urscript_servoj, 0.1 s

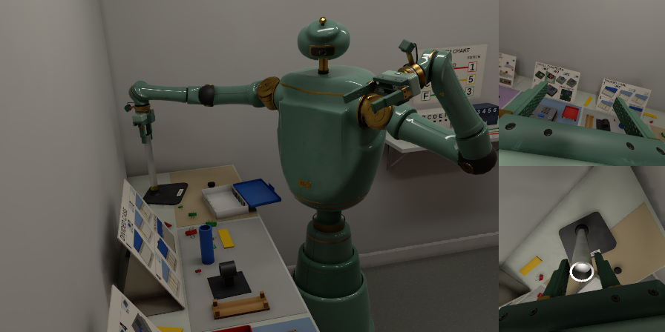R joints 53 78 -30 48 114 -123 -113, 339 -730 1071, -1 1 -100, -86 -51 1, 42. L joints 19 73 44 124 -111 90 -19, 394 387 1404, 88 -37 -29, -41 -91 -5, 110. Torso joints 400. Base. Camera 1279 972 1658, -62 -69 -36, -73 68 -5
servoj([0.9226, 1.3603, -0.5292, 0.8437, 1.9945, -2.1548, -1.9749]) # right
rq_move(158) # right
servoj([0.3302, 1.2750, 0.7668, 2.1693, -1.9458, 1.5783, -0.3290]) # left
rq_move(0) # left
set_torso([0.400])
set_base([0.000, 0.000, 0.0000])

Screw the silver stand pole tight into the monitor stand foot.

servoj([0.9266, 1.3592, -0.5289, 0.8415, 1.9934, -2.1581, -1.9737]) # right
rq_move(251) # right
set_base([0.000, 0.000, -0.0002])
